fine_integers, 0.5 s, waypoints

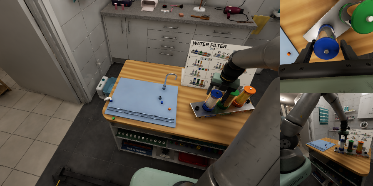R 543 -125 150, 0 0 -100, -25 -97 0, 67. Base. Camera 8 167 712, 63 14 -77, 22 -98 0
54307,-12522,15039,31143,-3970,66,6720,0,0,0

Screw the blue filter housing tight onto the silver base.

54304,-12503,15025,30891,-5560,63,4920,-5,-26,0
